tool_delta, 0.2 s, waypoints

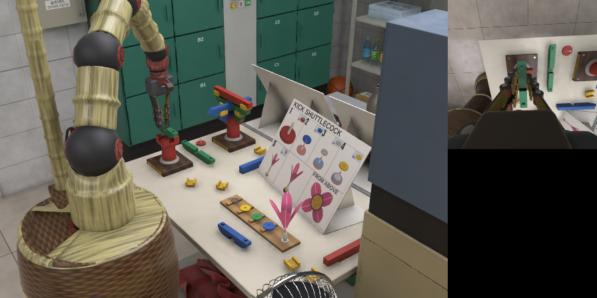R -249 812 1728, 0 100 0, 82 0 57, 19. Base. Camera 983, -1 47 88, 100 3 0

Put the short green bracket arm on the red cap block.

R500498505500500500492 B500500500
